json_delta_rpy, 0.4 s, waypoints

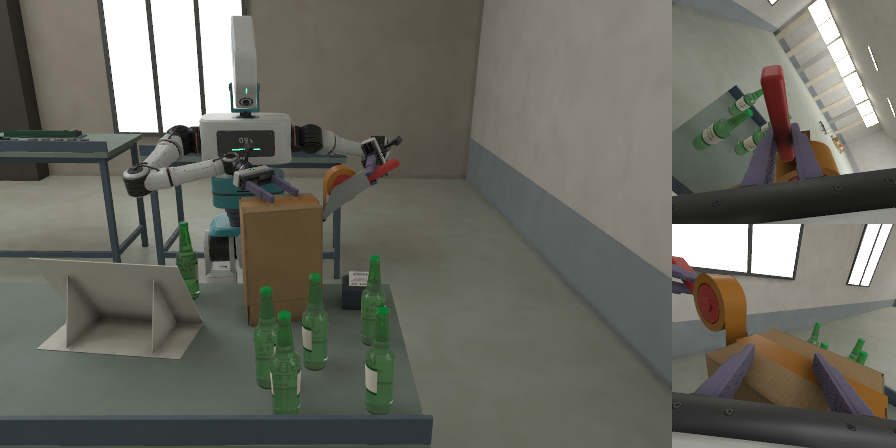R 485 117 1127, 75 63 -22, 64 -77 0, 88. L 480 393 1177, 94 -27 -20, 7 -45 89, 22. Base. Camera 2037 61 1592, -93 13 -34, 14 99 1

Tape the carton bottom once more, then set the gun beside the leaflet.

{"right": {"position": {"x": -0.2, "y": -0.8, "z": -0.7}, "rotation": {"roll": -1.0, "pitch": 1.0, "yaw": 0.1}}, "left": {"position": {"x": -5.8, "y": 50.1, "z": 26.1}, "rotation": {"roll": -1.2, "pitch": -0.1, "yaw": 0.0}, "grip": 0.00}, "base": {"forward": 0.1, "left": -0.1, "turn_left": 0.0}}
